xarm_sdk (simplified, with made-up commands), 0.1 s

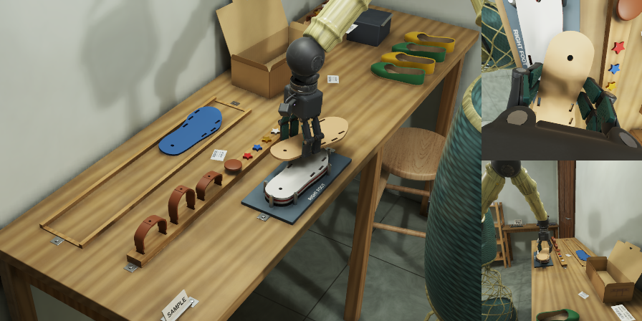R 562 -216 88, 1 -1 -100, 87 -49 1, 73. Base. Camera 41 1175 1080, 36 -73 -58, -90 -44 0
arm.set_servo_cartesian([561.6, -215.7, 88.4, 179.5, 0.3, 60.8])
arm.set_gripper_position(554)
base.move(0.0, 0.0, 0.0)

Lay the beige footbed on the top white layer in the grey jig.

arm.set_servo_cartesian([553.1, -169.3, 86.1, 179.9, -0.1, 73.6])
arm.set_gripper_position(487)
base.move(0.1, 0.0, 0.0)
